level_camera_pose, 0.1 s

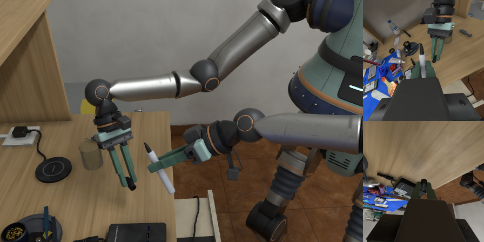R -134 626 592, 28 87 -41, 81 2 59, 15. L -56 523 539, -83 55 9, 26 24 94, 14. Camera 697, 0 60 80, 100 0 0
R467656398528587459581502559015 L486631385417555509526524594014

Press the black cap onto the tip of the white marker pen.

R466647399520589460575512565001 L486631385417555509526524594000
